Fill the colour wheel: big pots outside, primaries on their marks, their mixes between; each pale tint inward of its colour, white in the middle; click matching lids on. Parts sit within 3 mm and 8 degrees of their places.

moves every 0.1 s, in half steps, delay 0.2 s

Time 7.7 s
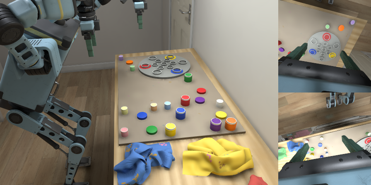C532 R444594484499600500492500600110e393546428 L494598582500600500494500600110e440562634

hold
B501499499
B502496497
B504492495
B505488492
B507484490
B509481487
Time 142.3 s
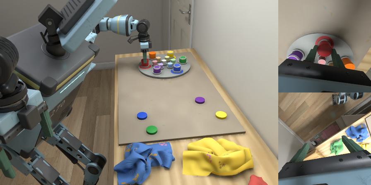C532 R437594339500600501531499595110e365562327 L499656589500600500498500600046e423598598

hold
hold
L500516500
L500510500
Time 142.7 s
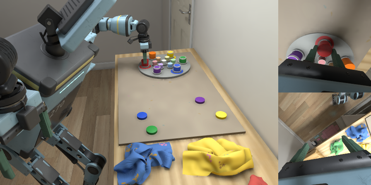C532 R437594339500600501531499595110e365562327 L499656589501600501498499600046e423598598

hold
L500508500
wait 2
L500504500499498502514
L500502500
L500500500
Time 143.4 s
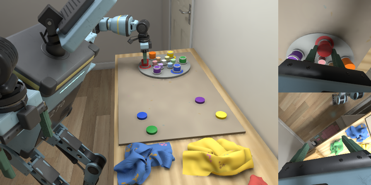C532 R437594339500600501531499595110e365562327 L499656589500600501498499600046e423598598

L500494500
L501480496
L506466490
L524456466
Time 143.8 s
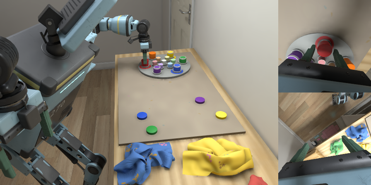C532 R437594339500600501531499595110e365562327 L499655588500600500497500600060e423597598

L541456439e556514501
L553476420
L558496413
L559510411
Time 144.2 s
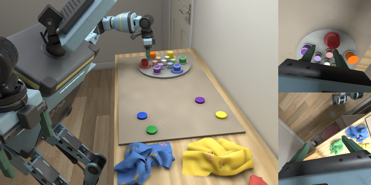C532 R437594339500600501531499595110e365562327 L507647577500600500497500600060e433599598

L559514410
L559514410
L559514411
L559514411
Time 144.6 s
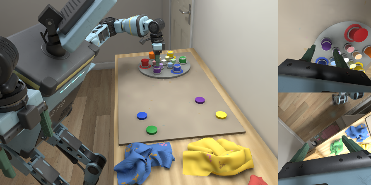C532 R437594339500600501531499595110e365562327 L520649557500600500497500600060e453603594

L559514411
L559514410
L559514410e586516441
L559514411
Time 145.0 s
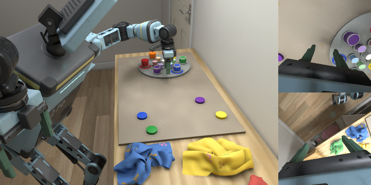C532 R437594339500600501531499595110e365562327 L531652540500600500497500600060e468607587

L559514411
L559514411
L559514411
L559514411
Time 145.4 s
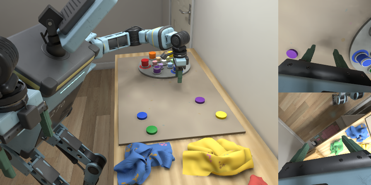C532 R437594339500600501531499595110e365562327 L544655521499600500497500600060e485611573

L559514411
L557516415e549502410
L552520422e538500414
L540520443
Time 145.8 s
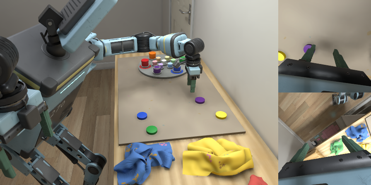C532 R437594339500600501531499595110e365562327 L557658501499600500497500600060e499614555

L525522463
L513516484
L504510495
hold
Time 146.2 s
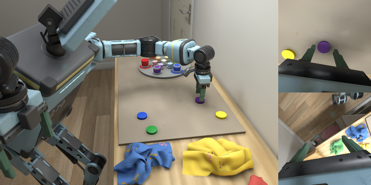C532 R437594339500600501531499595110e365562327 L564663490499600500497500600060e505614539

L500500500500502500500
L500500500
hold
hold
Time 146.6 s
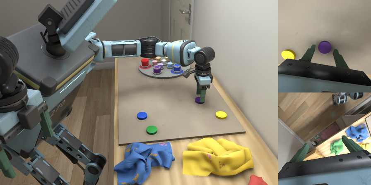C532 R437594339500600501531499595110e365562327 L564663490499600500498500600060e505615539

hold
L500508500
L500518500501500498500
L500522500
L499518502
L499512502
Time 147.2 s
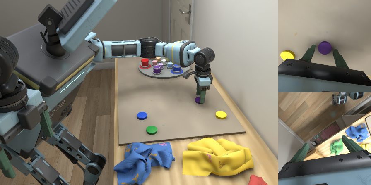C532 R437594339500600501531499595110e365562327 L564666490500600500498500600060e505616539

L500506500
hold
hold
L500500500500500500460
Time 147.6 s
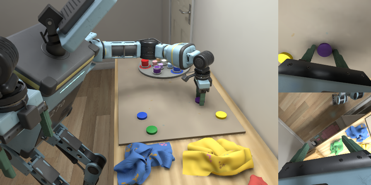C532 R437594339500600501531499595110e365562327 L564668490500600500498500600060e505617539

L500500500500500500460
L500500500500500500460
L500500500500500500490
L499490502500500500490
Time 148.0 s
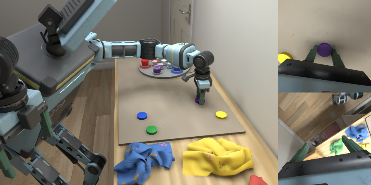C532 R437594339500600501531499595110e365562327 L564668490500600500498500600046e505617539

L495472507500500500490
L483458526
L465452555
L450458577e465478587
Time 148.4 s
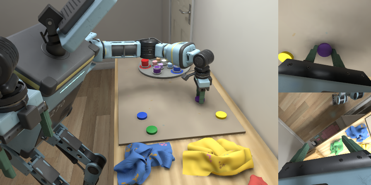C532 R437594339500600501531499595110e365562327 L563664491500600500498500600046e504615542

L441470589
L440480592
L440486592499500502500
L439486594
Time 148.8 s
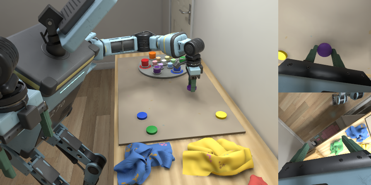C532 R437594339500600501531499595110e365562327 L553656508501600500498500600046e495612562

L437486593
L440486592
L440486592
L440486592
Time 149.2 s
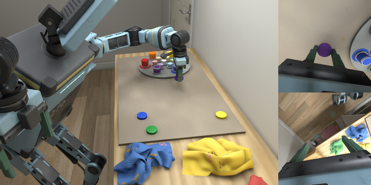C532 R437594339500600501531499595110e365562327 L541653526501600500498500600046e483610576

L440484592
L441488590
L441490589
L451496575
